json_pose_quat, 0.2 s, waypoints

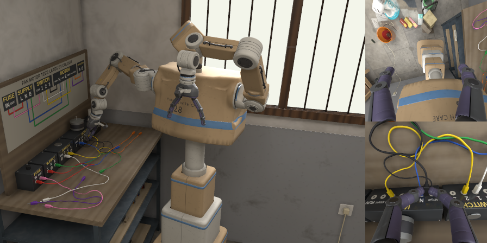R 29 -655 93, 4 -34 -94, 99 11 0, 6, tips 0 -11 145, 0 11 146. L 275 69 452, 0 0 -100, 0 -100 0, 126, tips 0 75 146, 0 -74 147. Base. Camera 1459 617 981, -83 -40 -38, -44 90 3
{"right": {"position": [0.029, -0.655, 0.093], "rotation": [0.131, 0.658, 0.732, -0.117], "gripper": 0.006, "thumb": [0.000, -0.011, 0.145], "index": [0.000, 0.011, 0.146]}, "left": {"position": [0.275, 0.069, 0.452], "rotation": [0.001, -1.000, 0.000, 0.001], "gripper": 0.126, "thumb": [0.000, 0.075, 0.146], "index": [0.000, -0.074, 0.147]}, "base": [0.000, 0.000, 0.000]}

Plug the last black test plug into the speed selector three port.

{"right": {"position": [0.082, -0.649, 0.084], "rotation": [0.140, 0.619, 0.765, -0.111], "gripper": 0.000, "thumb": [0.000, 0.004, 0.138], "index": [0.000, -0.012, 0.134]}}
